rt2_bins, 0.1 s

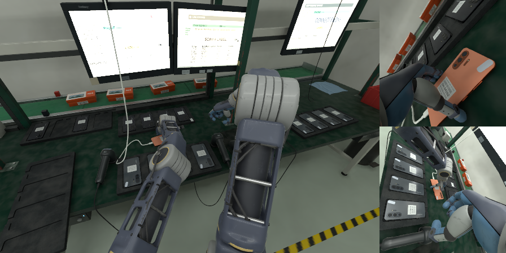R 688 -336 994, 0 0 -100, 71 71 0, 20, tips 14 17 90, 14 62 91, 5 36 62, -9 34 55. L 913 -114 770, 1 2 -100, -99 -17 -2, 81, tips 13 11 103, 18 -88 105, 4 -91 105, -11 -90 102. Camera 145 -27 1446, 75 -24 -61, -30 -95 0

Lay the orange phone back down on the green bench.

0 128 128 128 128 128 128 192 128 128 128 128 128 128 128 128 128 128 128 128 128 128 130 128 128 128 0 128 128 128 128 128 128 128 128 128 128 128 128
